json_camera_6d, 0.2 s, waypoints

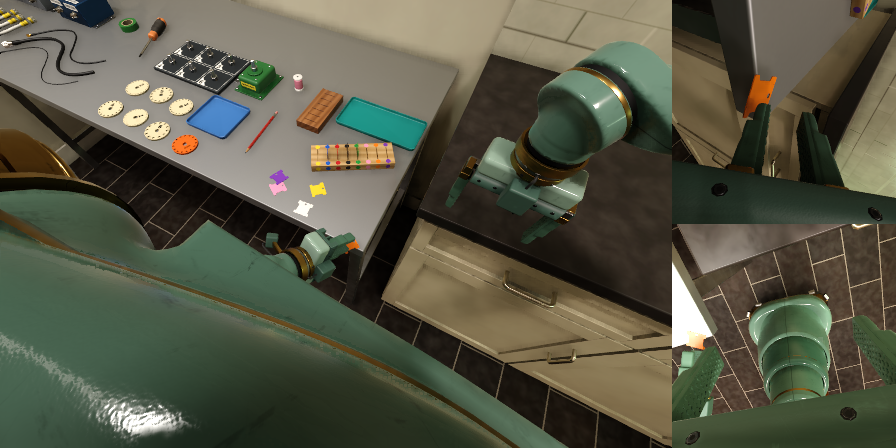R 237 -12 446, 0 48 88, 85 47 -25, 110. L 20 42 624, 68 -25 69, 38 -69 -62, 24. Camera 606, 0 -47 -88
{"right": {"position": [0.237, -0.012, 0.446], "rotation": [0.533, -0.744, 0.403, 0.846, 0.469, -0.253], "gripper": 0.110}, "left": {"position": [0.020, 0.042, 0.624], "rotation": [-0.628, -0.680, 0.377, 0.375, -0.690, -0.619], "gripper": 0.024}}

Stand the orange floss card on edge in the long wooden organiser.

{"right": {"position": [0.237, -0.012, 0.445], "rotation": [0.533, -0.744, 0.402, 0.846, 0.469, -0.253], "gripper": 0.110}, "left": {"position": [0.009, 0.062, 0.622], "rotation": [-0.635, -0.677, 0.373, 0.253, -0.638, -0.727], "gripper": 0.024}}
